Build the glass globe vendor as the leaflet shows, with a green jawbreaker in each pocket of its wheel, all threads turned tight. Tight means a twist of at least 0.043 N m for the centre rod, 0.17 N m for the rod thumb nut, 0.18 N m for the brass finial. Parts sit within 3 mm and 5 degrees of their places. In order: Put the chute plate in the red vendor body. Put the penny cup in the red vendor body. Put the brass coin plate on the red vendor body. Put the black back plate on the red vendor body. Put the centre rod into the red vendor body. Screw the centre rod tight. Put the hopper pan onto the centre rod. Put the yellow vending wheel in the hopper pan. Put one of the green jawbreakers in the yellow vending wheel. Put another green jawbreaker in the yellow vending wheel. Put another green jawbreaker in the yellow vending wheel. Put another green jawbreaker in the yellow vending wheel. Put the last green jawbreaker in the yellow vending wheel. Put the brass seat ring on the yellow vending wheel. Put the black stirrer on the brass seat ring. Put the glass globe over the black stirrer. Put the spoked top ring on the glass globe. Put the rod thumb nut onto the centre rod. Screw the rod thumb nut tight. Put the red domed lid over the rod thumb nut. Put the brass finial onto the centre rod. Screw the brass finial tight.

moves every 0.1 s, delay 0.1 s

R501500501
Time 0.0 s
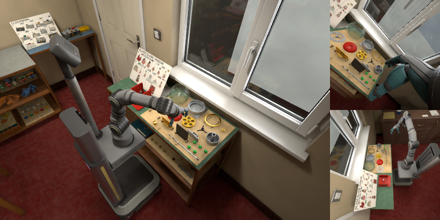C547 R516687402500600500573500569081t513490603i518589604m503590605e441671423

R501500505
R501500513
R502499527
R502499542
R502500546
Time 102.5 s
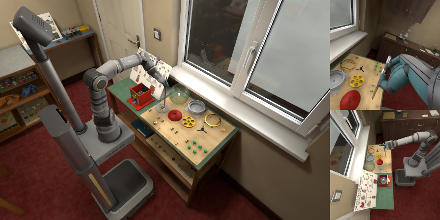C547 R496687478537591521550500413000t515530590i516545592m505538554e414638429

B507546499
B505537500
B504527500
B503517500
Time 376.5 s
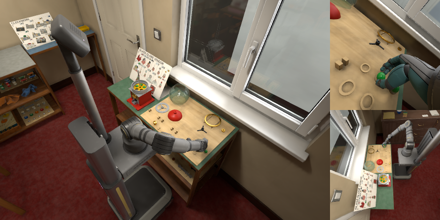C547 R559773416487598515573499569022t513522605i520556606m505556606e498676360

Rt500499500i500494500m500494500
Rt500499500i500494500m500499500
Rt500503499i500498499m500498498
Rt501509498i499499499m500497498
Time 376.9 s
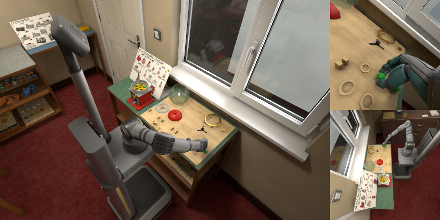C547 R559773416487598515573499569019t513520605i520551606m505553606e498676360

Rt501511498i499499499m500496499
Rt501509498
Rt500507499i500497499
R500497501
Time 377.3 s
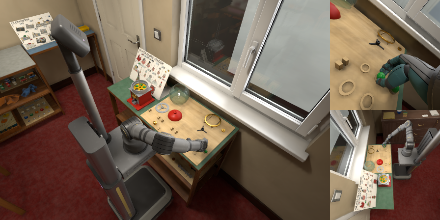C547 R559773416487598515573499569017t513523604i520552605m506554606e498676360

R500491501m500495498
R500485500t500507498i499497499
R501482500
R500483500t500508498
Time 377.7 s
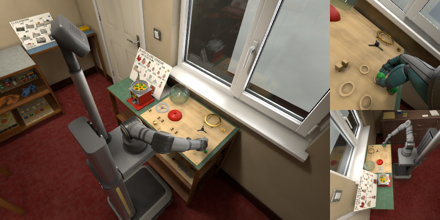C547 R559769416487598515573499569017t513523605i520552605m506553606e497673360

R500487500
hold
hold
R501499501
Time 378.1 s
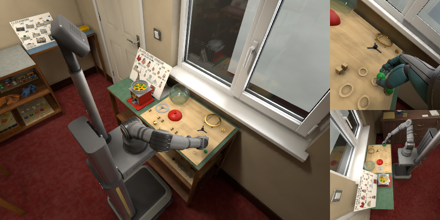C547 R559766416487598515573499569017t513523605i520552605m506553606e495671360

Rt500509498
hold
hold
R500496508i500496499
R499491519
